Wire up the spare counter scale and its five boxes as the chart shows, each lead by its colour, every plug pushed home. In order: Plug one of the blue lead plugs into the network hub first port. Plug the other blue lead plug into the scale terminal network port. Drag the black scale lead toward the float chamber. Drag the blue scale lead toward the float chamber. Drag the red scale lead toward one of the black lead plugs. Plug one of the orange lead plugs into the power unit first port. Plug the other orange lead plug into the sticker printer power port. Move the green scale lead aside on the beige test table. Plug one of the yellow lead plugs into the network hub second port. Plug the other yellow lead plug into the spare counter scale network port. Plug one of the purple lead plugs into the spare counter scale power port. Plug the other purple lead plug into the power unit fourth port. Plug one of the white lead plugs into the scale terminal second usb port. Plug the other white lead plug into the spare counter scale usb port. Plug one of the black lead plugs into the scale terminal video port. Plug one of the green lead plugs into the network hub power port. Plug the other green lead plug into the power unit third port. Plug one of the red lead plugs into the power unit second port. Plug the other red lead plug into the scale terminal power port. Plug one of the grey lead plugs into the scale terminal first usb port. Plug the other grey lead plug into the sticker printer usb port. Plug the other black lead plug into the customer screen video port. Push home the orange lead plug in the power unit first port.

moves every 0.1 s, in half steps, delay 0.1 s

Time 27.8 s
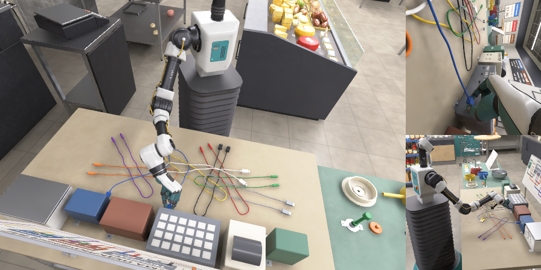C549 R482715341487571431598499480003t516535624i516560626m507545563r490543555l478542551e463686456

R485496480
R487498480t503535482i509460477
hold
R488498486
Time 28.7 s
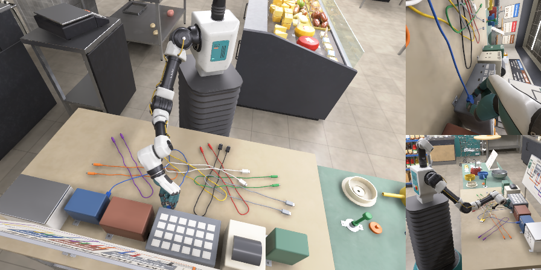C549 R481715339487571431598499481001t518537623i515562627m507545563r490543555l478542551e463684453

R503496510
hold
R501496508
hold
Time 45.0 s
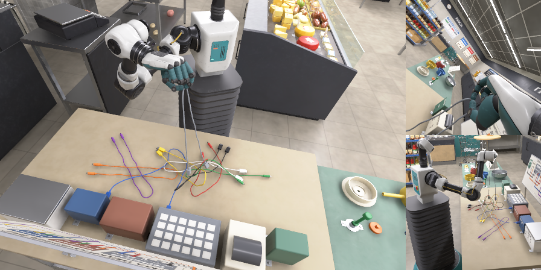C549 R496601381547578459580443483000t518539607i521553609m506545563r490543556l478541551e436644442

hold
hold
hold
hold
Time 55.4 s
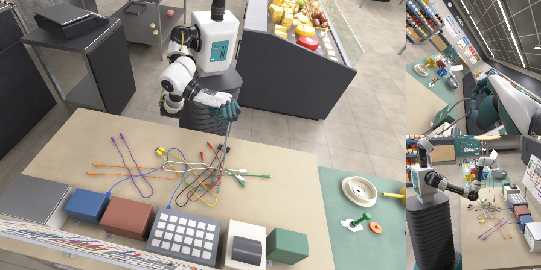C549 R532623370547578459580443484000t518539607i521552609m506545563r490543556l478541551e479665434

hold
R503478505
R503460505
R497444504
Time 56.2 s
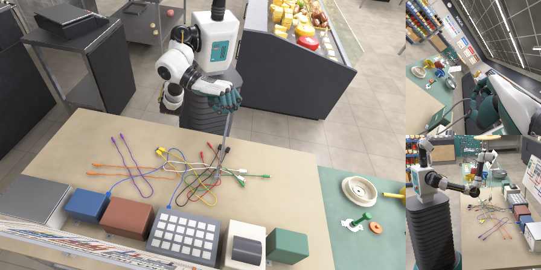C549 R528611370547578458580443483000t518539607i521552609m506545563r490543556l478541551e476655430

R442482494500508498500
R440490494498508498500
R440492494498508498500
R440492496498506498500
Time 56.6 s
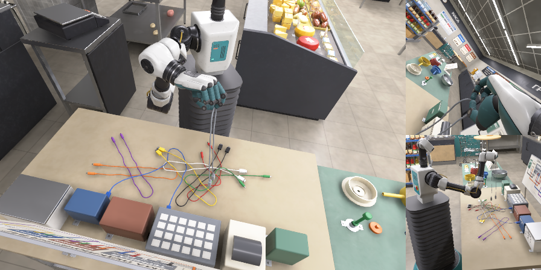C549 R517608368546577455578441479000t518539607i521552609m506545563r490543556l478541551e466653431

R440492496500506498500
R440492496500508498500
R440492494500508498500
R440490496498506498500
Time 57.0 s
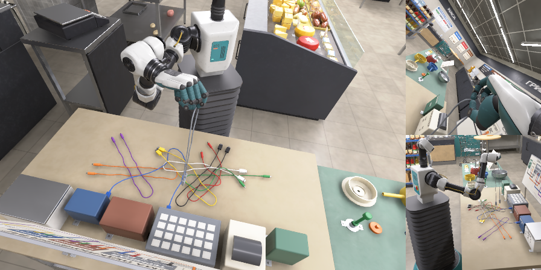C549 R503607367545576453576440475000t518539607i521552609m506545563r490543556l478541551e452651435

R442490496498506498500
R446490496498506498500
R456492498500506498500
R474492498
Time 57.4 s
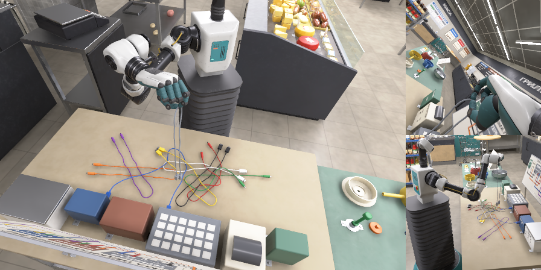C549 R490606365544575450574438472000t518539607i521552609m506545563r490543556l478541551e439647441

hold
hold
hold
R501496504
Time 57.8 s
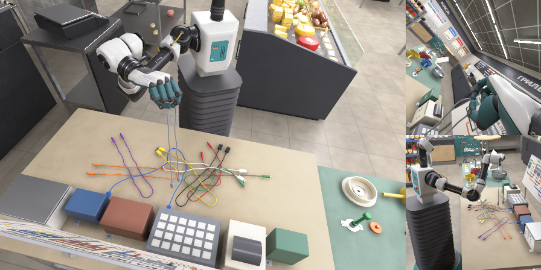C549 R488605364543575450573438471000t518539607i521552609m506545563r490543556l478541551e438646441

hold
hold
hold
hold
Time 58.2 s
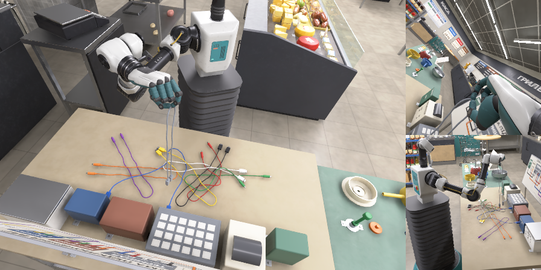C549 R487605364543575450573438471000t518539607i521552609m506545563r490543556l478541551e438646441

hold
B500500504
B501502514
B503504528
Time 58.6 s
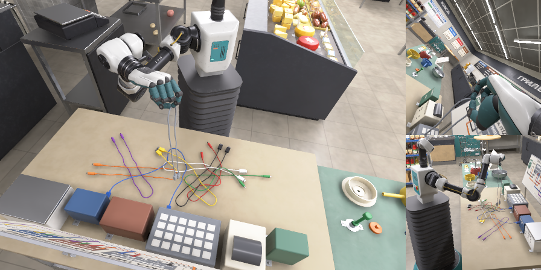C549 R488605364543575450573438471000t518539607i521552609m506545563r490543556l478541551e439646441

B505506542
B506508554
B506510565
B507510572
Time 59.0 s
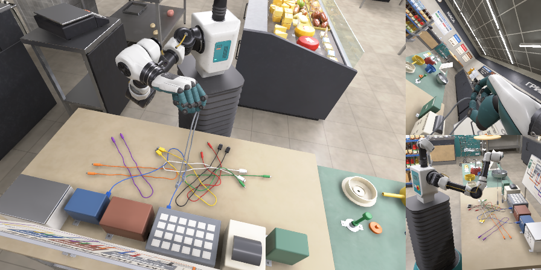C549 R514605360550575457576438482000t518539607i521552609m506545563r490543556l478541551e458646427

B507510574
B507511574
B507511572
B506509565
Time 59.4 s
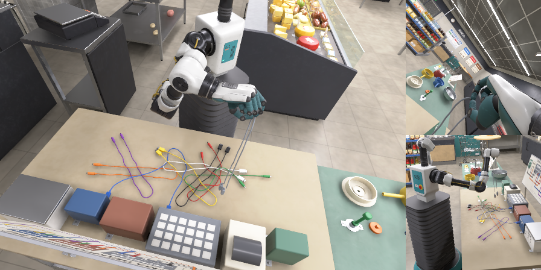C549 R555605360558575468579438498000t518539607i521552609m506545563r490543556l478541551e486646413

R499496504498500500500 B505508556
R497496504 B504506543
Rt500507496 B503504530
B502502514
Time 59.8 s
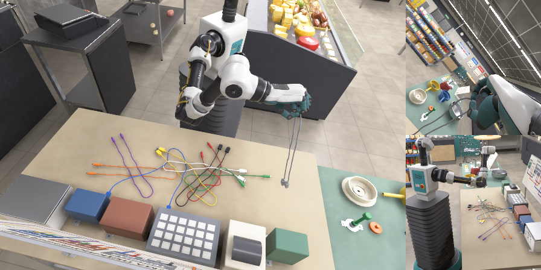C549 R584605365562575477578438511000t518539607i521552609m506545563r490543556l478541551e503646408

hold
hold
hold
hold
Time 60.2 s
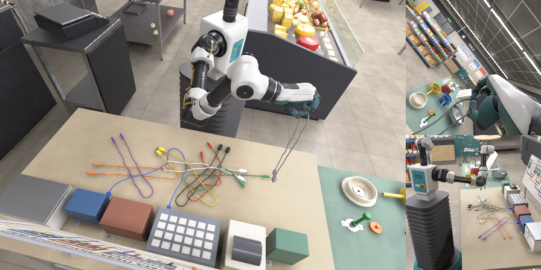C549 R586605366563575478578438512000t518539607i521552609m506545563r490543556l478541551e505646408

hold
hold
hold
R492500485502498500500
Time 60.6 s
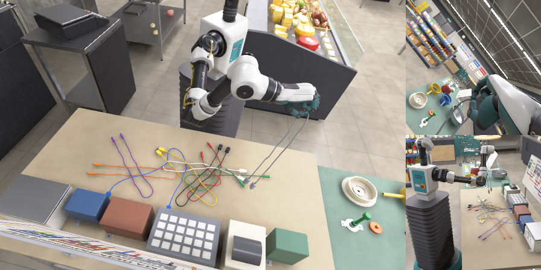C549 R586605366563575478578438512000t518539607i521552609m506545563r490543556l478541551e505646408

R487504464506496501500
R482506445508494501500
R479508436506492503500
R477510434504494501500
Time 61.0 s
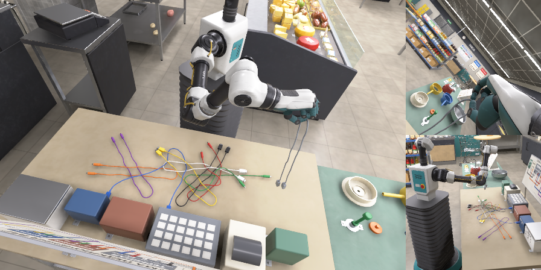C549 R583607357563576483578438512000t518539607i521552609m506545563r490543556l478541551e509642407

R479512436504496501500
R479514436502496500500
R482518441
R493532452498498502500
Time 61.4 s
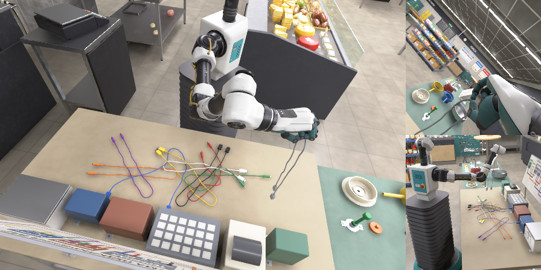C549 R578610343563576488577438513000t518539607i521552609m506545563r490543556l478541551e515634405

R504544468497498506500
R521548497497500508500
R531546527497502510500
R538546544496502512500
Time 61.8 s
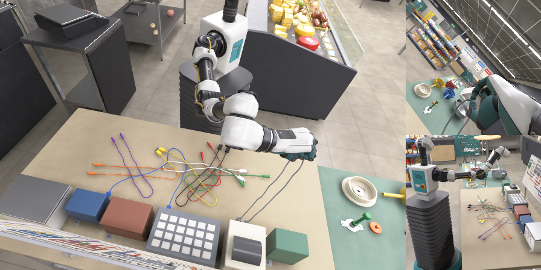C549 R580620338561578487579441515000t518539607i521552609m506545563r490543556l478541551e517637406

R538542548499500510500
R539538550499500510500
R541540550499500510500
R542540548499500510500
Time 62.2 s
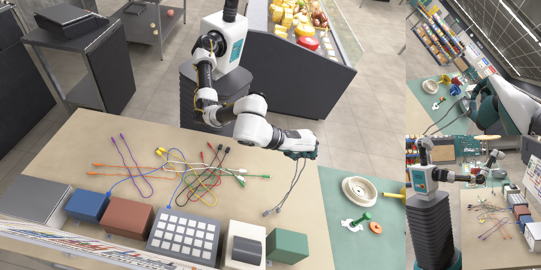C549 R588630347554583485584448515000t518539607i521552609m506545563r490543556l478541551e517648408

R542540546499500510500
R542538544499500510500
R544540543499498510500
R544542543499498510500
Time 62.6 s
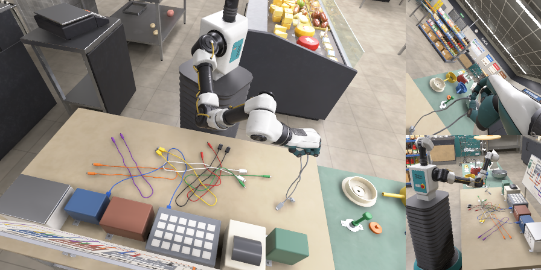C549 R597639356548586485587454515000t518539607i521552609m506545563r490543556l478541551e522657412

R545542541497500510500
R545542541497500510500
R545542541497500510500
R543542538499500508500
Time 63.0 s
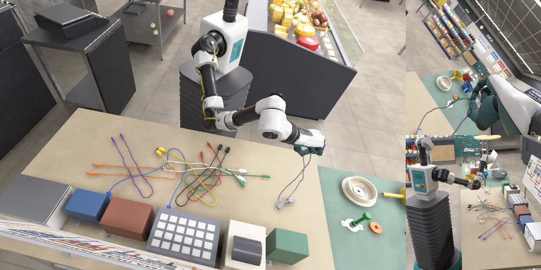C549 R606649364542589484590460517000t518539607i521552609m506545563r490543556l478541551e530664417

R543544538499500508500
R543546538499500508500
R543544538497500508500
R543546538497500510500
